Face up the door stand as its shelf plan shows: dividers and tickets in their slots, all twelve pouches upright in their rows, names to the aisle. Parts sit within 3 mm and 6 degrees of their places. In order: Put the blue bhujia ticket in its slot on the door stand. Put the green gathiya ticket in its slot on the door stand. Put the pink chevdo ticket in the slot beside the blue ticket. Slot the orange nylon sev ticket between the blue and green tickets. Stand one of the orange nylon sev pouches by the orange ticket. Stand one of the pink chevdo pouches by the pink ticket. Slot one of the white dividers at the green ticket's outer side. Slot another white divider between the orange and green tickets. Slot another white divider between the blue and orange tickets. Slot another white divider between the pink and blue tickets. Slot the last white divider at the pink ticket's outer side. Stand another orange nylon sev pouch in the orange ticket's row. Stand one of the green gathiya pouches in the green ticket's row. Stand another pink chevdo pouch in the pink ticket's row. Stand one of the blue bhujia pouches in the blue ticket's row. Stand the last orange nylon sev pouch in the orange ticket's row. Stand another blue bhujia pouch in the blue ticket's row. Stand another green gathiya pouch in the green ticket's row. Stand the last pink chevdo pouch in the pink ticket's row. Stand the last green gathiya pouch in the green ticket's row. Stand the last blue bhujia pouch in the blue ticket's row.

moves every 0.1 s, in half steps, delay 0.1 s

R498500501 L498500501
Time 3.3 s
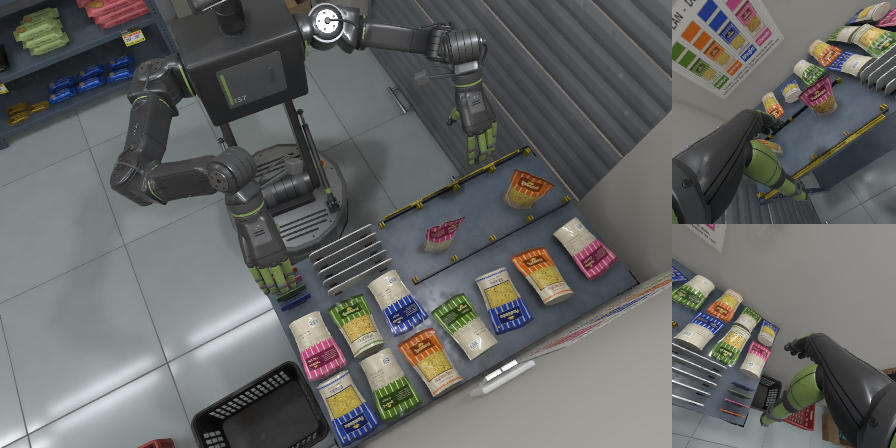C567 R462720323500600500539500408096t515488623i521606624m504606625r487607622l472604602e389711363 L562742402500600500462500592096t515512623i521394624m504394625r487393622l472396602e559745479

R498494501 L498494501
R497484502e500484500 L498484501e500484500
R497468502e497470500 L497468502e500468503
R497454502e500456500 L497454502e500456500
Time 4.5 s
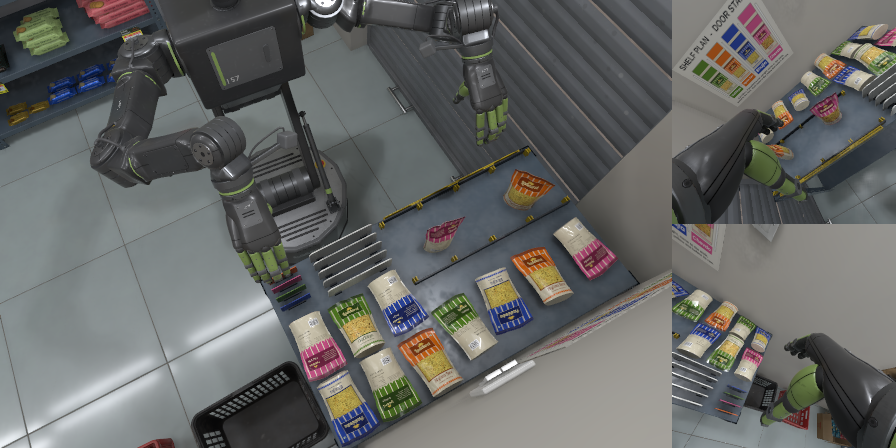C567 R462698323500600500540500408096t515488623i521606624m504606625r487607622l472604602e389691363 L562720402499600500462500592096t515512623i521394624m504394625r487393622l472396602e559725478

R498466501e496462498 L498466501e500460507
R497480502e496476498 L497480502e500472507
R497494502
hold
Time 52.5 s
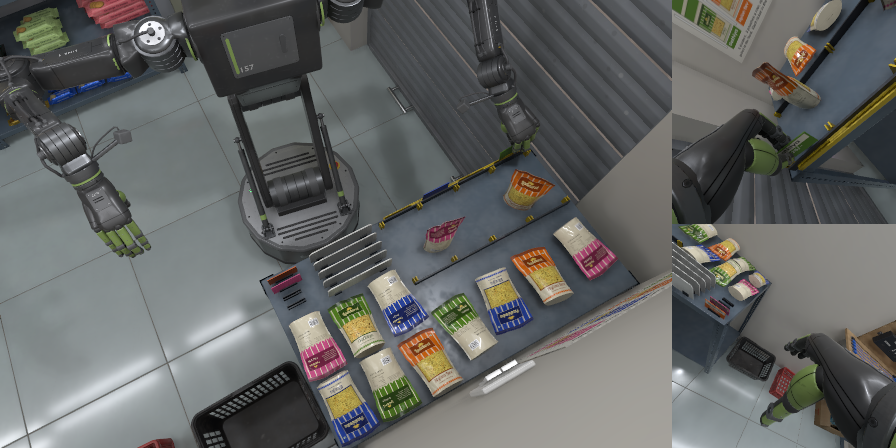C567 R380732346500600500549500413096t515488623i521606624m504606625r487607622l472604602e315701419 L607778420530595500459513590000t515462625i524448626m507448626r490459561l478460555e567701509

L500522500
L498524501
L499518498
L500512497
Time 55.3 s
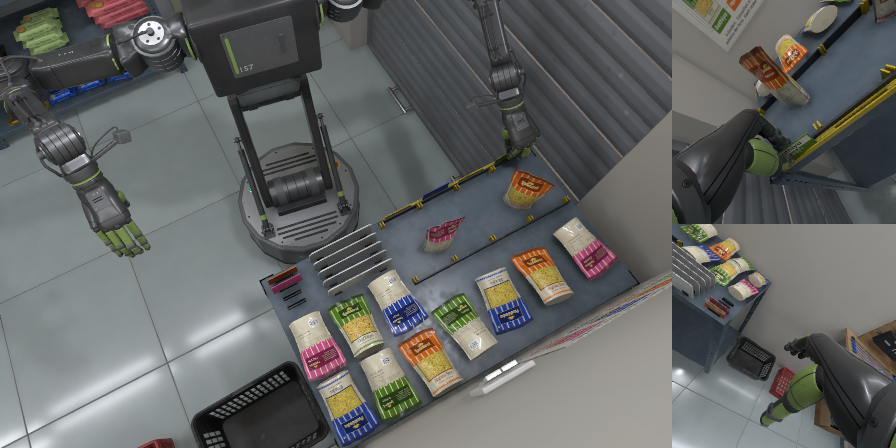C567 R380732346500600500549500413096t515488623i521606624m504606625r487607622l472604602e315701419 L606786419513599495458510590000t515465625i523451625m506450624r490459561l478460555e569703505

Lt500502499i501493501m500494501
Lt501505499i501487501m500488502r500500501l500500501
Lt501504499i501484501m500487502r500500502l500501502
Lt501501500i501483500r500501503l501501503
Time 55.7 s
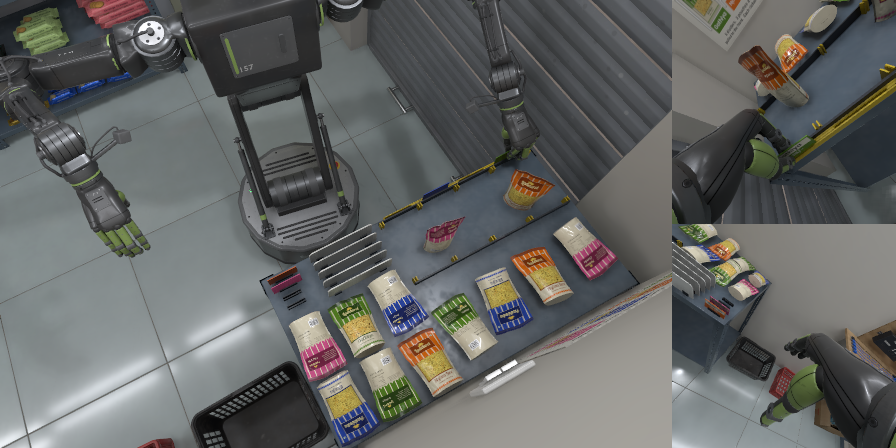C567 R380732346500600500549500413096t515488623i521606624m504606625r487607622l472604602e315701419 L606786419513599495458510590006t514468625i522451625m506445624r490459561l478460556e569703505

Lt500497500i501483500m500499501r500501503
L503496500i501494499r500500502
L498472501i500503501m500502500r500500502l500500501
L493460497i500506502l500500501
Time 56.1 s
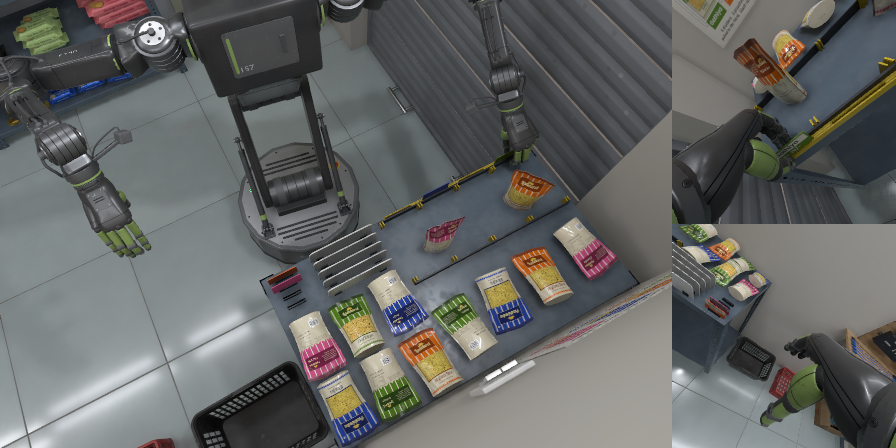C567 R380732346500600500549500413096t515488623i521606624m504606625r487607622l472604602e315701419 L606788419512599497458508590018t515468625i524433624m506438626r490460565l479461558e569703505

L484462491i500505501
L467470481
L445476467500500503500
L422478452
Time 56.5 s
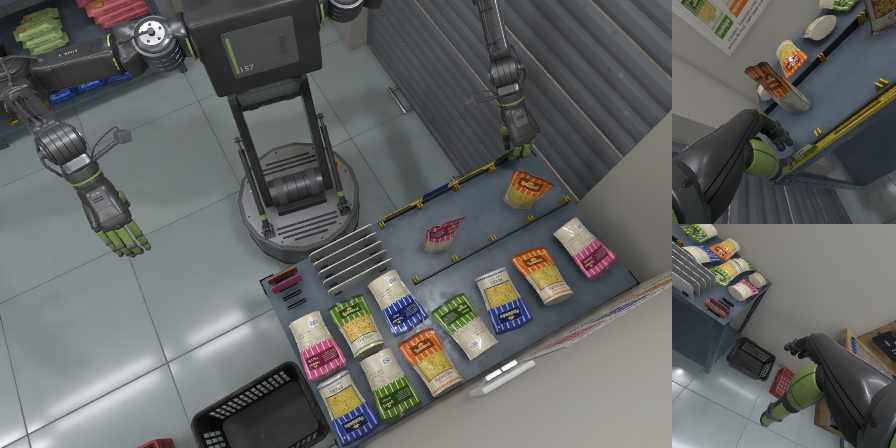C567 R380732346500600500549500413096t515488623i521606624m504606625r487607622l472604602e315701419 L603780417512599496458508590014t515467625i524439626m506439625r490460566l478461559e568701507

L406480442
L398482437501498502500
L391482435500498503500
L391482435500500503500
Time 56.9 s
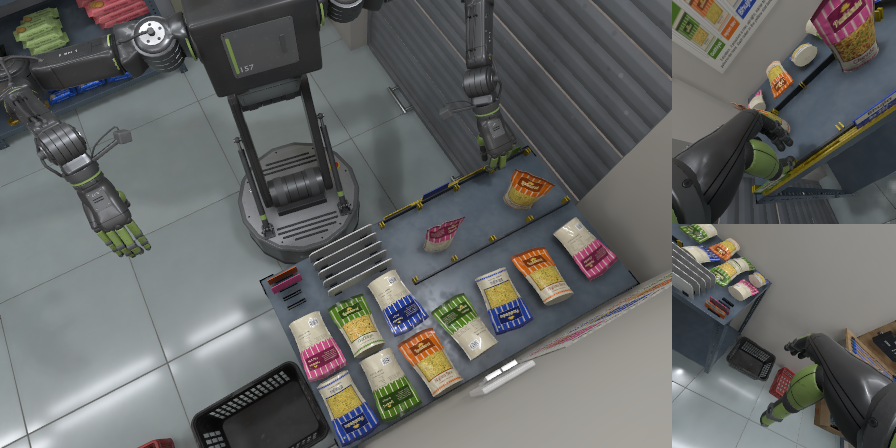C567 R380732346500600500549500413096t515488623i521606624m504606625r487607622l472604602e315701419 L583776406511599497458508590014t515467625i524439626m506439625r490460566l478461559e570704502

L394484435500500503500e517518423
L390486433
L393486433501500502500
L390492437502500503500
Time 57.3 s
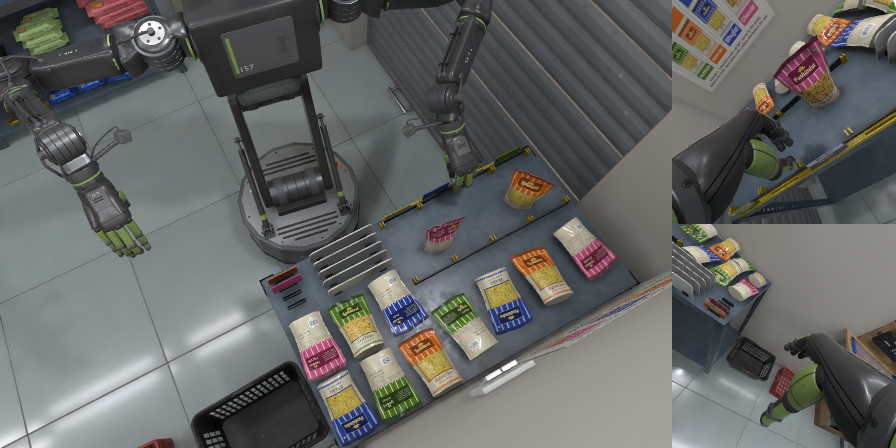C567 R380732346500600500549500413096t515488623i521606624m504606625r487607622l472604602e315701419 L560772391509600496457507590014t515467625i524439626m506439625r490460566l478461559e573708485

L392490436500500503500e489518386
L391490435500500503500e480512380
L392492436
L392494436500500503500
